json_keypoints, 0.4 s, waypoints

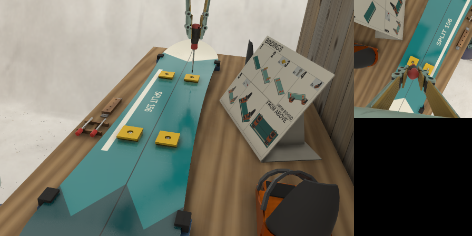R 546 -737 200, -4 -2 -100, -26 97 -1, 32. Base. Camera -764 -834 483, 88 10 -46, 14 -99 7
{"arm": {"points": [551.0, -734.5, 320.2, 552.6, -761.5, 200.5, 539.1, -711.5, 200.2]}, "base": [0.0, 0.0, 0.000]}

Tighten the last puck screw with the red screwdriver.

{"arm": {"points": [550.7, -722.9, 324.5, 562.6, -737.3, 204.0, 529.4, -709.1, 205.2]}}
